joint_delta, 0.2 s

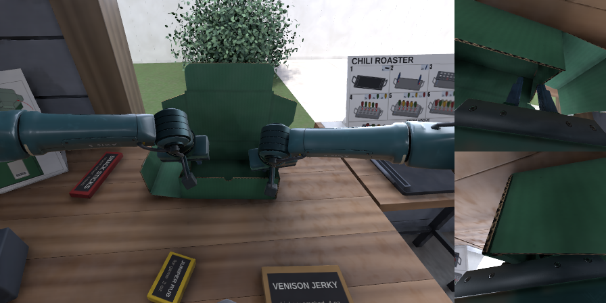R joints 90 27 -105 93 -128 72 -106, 583 -125 28, 57 -14 -81, -1 98 -17, 25. L joints 93 30 -102 99 -123 68 -99, 567 96 67, 57 -2 -82, -2 100 -4, 30. Torso joints 366. Base. Camera 110 -1 448, 79 0 -61, 0 -100 0

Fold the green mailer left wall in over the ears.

R487494491490481488509499 L477490476465475482489487 T498 B500500500
